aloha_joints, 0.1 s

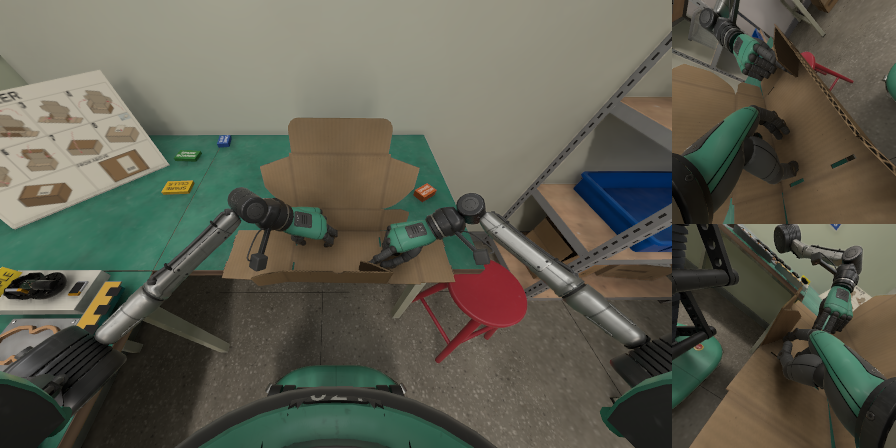R joints 26 45 -34 97 99 -74 -76, 393 -133 800, -7 26 -96, -12 96 27, 0, tips 33 78 94, 29 109 121, 5 40 64, -10 37 59, -22 37 54. L joints 26 32 -36 110 56 -68 -52, 446 56 819, 28 0 -96, -5 100 -1, 44, tips 15 -17 124, 24 -77 125, 6 -76 125, -10 -40 66, -22 -39 60. Torso joints 261. Base. Head 0 46. Camera 123 1 1308, 62 0 -79, 0 -100 0
[0.453, 0.566, -0.625, 1.920, 0.982, -1.183, -0.902, 0.46, 0.015, -0.017, 0.124, 0.024, -0.077, 0.125, 0.006, -0.076, 0.125, -0.010, -0.040, 0.066, -0.022, -0.039, 0.060, 0.451, 0.792, -0.594, 1.685, 1.736, -1.300, -1.333, 0.00, 0.033, 0.078, 0.094, 0.029, 0.109, 0.121, 0.005, 0.040, 0.064, -0.010, 0.037, 0.059, -0.022, 0.037, 0.054, 0.261, 0.000, 0.000, 0.000, 0.000, 0.802]

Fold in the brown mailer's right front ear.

[0.456, 0.554, -0.646, 1.898, 0.950, -1.184, -0.897, 0.54, 0.015, -0.017, 0.124, 0.026, -0.091, 0.125, 0.006, -0.076, 0.125, -0.010, -0.040, 0.067, -0.021, -0.039, 0.060, 0.400, 0.837, -0.538, 1.685, 1.752, -1.240, -1.339, 0.00, 0.033, 0.078, 0.094, 0.030, 0.110, 0.121, 0.005, 0.040, 0.064, -0.010, 0.037, 0.059, -0.022, 0.037, 0.055, 0.261, 0.000, 0.000, 0.000, 0.000, 0.802]
